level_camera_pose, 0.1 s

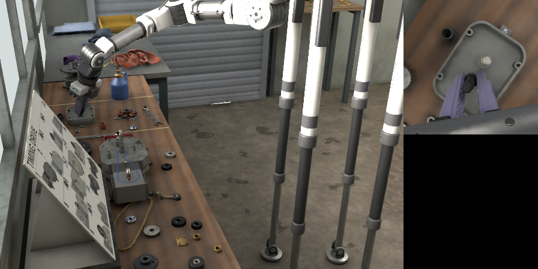R -430 646 1546, -33 93 18, 47 -1 88, 17. Base. Camera 690, 0 43 90, 100 0 0
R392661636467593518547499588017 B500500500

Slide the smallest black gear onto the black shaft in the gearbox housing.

R392663636466592518547500588000
